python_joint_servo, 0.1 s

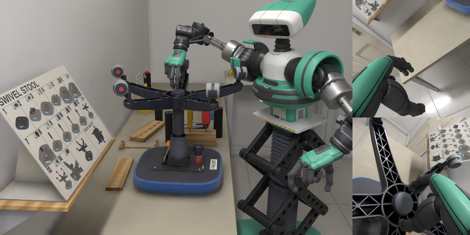R joints 143 60 -115 116 106 -60 14, 466 -145 416, 1 -3 -100, 77 64 -1, 65, tips 15 7 125, 24 87 125, 7 87 126, -10 41 66, -22 39 59. L joints 17 57 28 83 78 -95 -49, 439 542 258, 1 0 -100, -82 57 0, 72, tips 15 -3 124, 24 -90 125, 7 -90 125, -10 -40 66, -21 -39 59. Torso joints 249. Base. Camera 1200 1164 777, -46 -83 -32, -87 49 -2
right.servo_j([2.493, 1.039, -2.004, 2.017, 1.858, -1.045, 0.247])
right.gripper.move(0.065)
right.move_thumb(0.015, 0.007, 0.125)
right.move_index(0.024, 0.087, 0.125)
right.move_middle(0.007, 0.087, 0.126)
right.move_ring(-0.010, 0.041, 0.066)
right.move_little(-0.022, 0.039, 0.059)
left.servo_j([0.294, 0.993, 0.490, 1.452, 1.367, -1.666, -0.860])
left.gripper.move(0.072)
left.move_thumb(0.015, -0.003, 0.124)
left.move_index(0.024, -0.090, 0.125)
left.move_middle(0.007, -0.090, 0.125)
left.move_ring(-0.010, -0.040, 0.066)
left.move_little(-0.021, -0.039, 0.059)
torso.move(0.249)
base.move(0.000, 0.000, 0.000)

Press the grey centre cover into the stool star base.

right.servo_j([2.511, 1.106, -1.999, 2.067, 1.855, -1.077, 0.239])
right.gripper.move(0.066)
right.move_middle(0.007, 0.087, 0.125)
right.move_ring(-0.010, 0.041, 0.065)
right.move_little(-0.021, 0.039, 0.059)
left.servo_j([0.294, 0.993, 0.490, 1.451, 1.367, -1.666, -0.860])
left.move_ring(-0.010, -0.040, 0.065)
left.move_little(-0.022, -0.039, 0.059)
